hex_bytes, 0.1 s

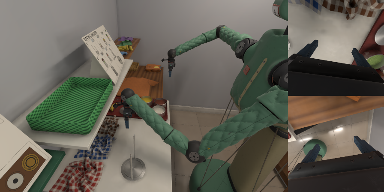R 281 669 1474, 0 100 0, 12 0 99, 110. L -89 728 810, 0 100 0, 12 0 99, 110. Base. Camera 827, 1 54 84, 100 -2 0

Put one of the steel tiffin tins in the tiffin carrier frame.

7F38017FA8008008000007F48027F4800800800000800800800
